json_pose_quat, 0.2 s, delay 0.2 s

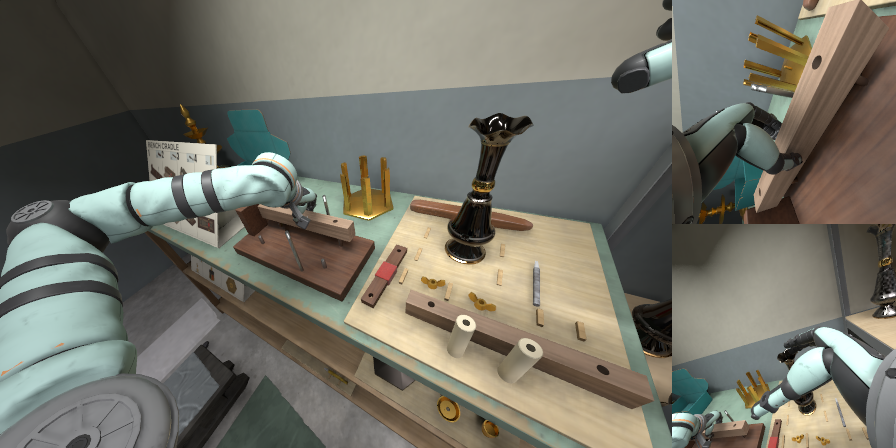R 424 -8 1208, 32 87 -37, 95 -30 11, 81, tips 13 -10 103, 18 89 104, 3 90 105. L 544 409 899, -1 41 -91, -100 0 1, 23, tips 13 -21 104, 17 -57 105, 3 -57 106. Base. Head 33 24. Camera 232 51 1229, 60 49 -63, 52 -84 -16
{"right": {"position": [0.424, -0.008, 1.208], "rotation": [0.293, -0.647, -0.516, -0.478], "gripper": 0.081, "thumb": [0.013, -0.010, 0.103], "index": [0.018, 0.089, 0.104], "middle": [0.003, 0.090, 0.105]}, "left": {"position": [0.544, 0.409, 0.899], "rotation": [0.146, -0.691, 0.692, 0.152], "gripper": 0.023, "thumb": [0.013, -0.021, 0.104], "index": [0.017, -0.057, 0.105], "middle": [0.003, -0.057, 0.106]}, "base": [0.000, 0.000, 0.000], "head": [0.575, 0.426]}

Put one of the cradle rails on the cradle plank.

{"left": {"position": [0.545, 0.406, 0.900], "gripper": 0.009, "thumb": [0.014, -0.044, 0.096], "index": [0.017, -0.041, 0.100], "middle": [0.003, -0.048, 0.102]}}
